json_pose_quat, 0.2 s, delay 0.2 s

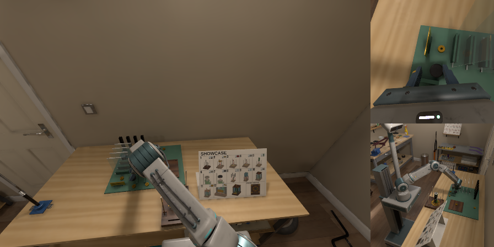R 541 461 63, -14 48 -86, 96 27 0, 53. Base. Camera 12 143 810, 83 -7 -55, -9 -100 0
{"arm": {"position": [0.541, 0.461, 0.063], "rotation": [0.209, -0.583, -0.770, -0.155], "gripper": 0.053}, "base": [0.000, 0.000, 0.000]}

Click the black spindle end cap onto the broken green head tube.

{"arm": {"position": [0.548, 0.463, 0.055], "rotation": [0.208, -0.582, -0.770, -0.156]}}
